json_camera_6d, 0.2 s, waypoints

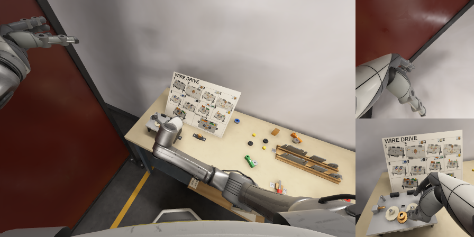R -53 29 803, -41 14 90, 78 -46 43, 28, tips 14 20 134, 16 81 136, 7 47 80, -11 44 71. L -315 -228 366, 51 -61 61, 85 45 -27, 104, tips 9 10 133, 25 -112 135, 6 -113 135, -11 -113 131. Base. Camera 781, 0 -62 -78
{"right": {"position": [-0.053, 0.029, 0.803], "rotation": [-0.475, -0.876, -0.085, 0.776, -0.463, 0.428], "gripper": 0.028, "thumb": [0.014, 0.020, 0.134], "index": [0.016, 0.081, 0.136], "middle": [0.007, 0.047, 0.080], "ring": [-0.011, 0.044, 0.071]}, "left": {"position": [-0.315, -0.228, 0.366], "rotation": [0.112, -0.655, -0.747, 0.853, 0.450, -0.266], "gripper": 0.104, "thumb": [0.009, 0.010, 0.133], "index": [0.025, -0.112, 0.135], "middle": [0.006, -0.113, 0.135], "ring": [-0.011, -0.113, 0.131]}, "base": [0.000, 0.000, 0.000]}

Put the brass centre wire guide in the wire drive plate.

{"right": {"position": [-0.019, 0.011, 0.780], "rotation": [-0.566, -0.824, -0.015, 0.732, -0.511, 0.449], "gripper": 0.028, "thumb": [0.013, 0.021, 0.134], "index": [0.017, 0.081, 0.136], "middle": [0.007, 0.047, 0.080], "ring": [-0.011, 0.044, 0.071]}, "left": {"position": [-0.315, -0.227, 0.366], "rotation": [0.114, -0.656, -0.747, 0.853, 0.450, -0.265], "gripper": 0.104, "thumb": [0.009, 0.010, 0.133], "index": [0.025, -0.112, 0.135], "middle": [0.006, -0.113, 0.135], "ring": [-0.011, -0.113, 0.131]}, "base": [0.000, 0.000, 0.000]}
